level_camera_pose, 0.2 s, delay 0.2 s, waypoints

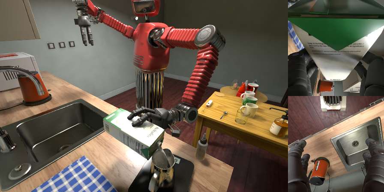R -365 73 944, 0 100 0, 42 0 -91, 126, tips 18 -74 147, 18 74 147, -18 74 147, -18 -74 147. L -41 305 368, -89 -3 -46, 6 -100 -4, 52, tips 18 34 146, 18 -34 146, -18 -34 146, -18 34 146. Camera 483, -1 44 90, 100 1 0
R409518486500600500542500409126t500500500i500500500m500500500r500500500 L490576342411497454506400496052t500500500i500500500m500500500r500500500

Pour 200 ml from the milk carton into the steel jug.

L490576342411496454507400495037t500476493i500536488m500535488r500465488
